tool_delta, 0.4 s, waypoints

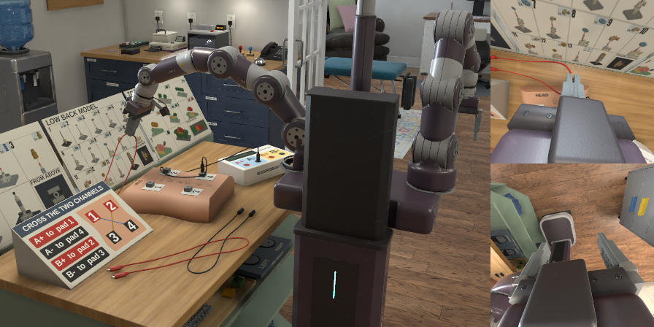R 666 546 1732, 0 100 0, 92 0 -40, 94. L -391 586 1885, -39 90 19, 43 0 90, 2. Base. Camera 1600, 0 35 94, 100 0 0

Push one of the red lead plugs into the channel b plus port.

R500500500500500500500 L550492387502523501498 B500500500
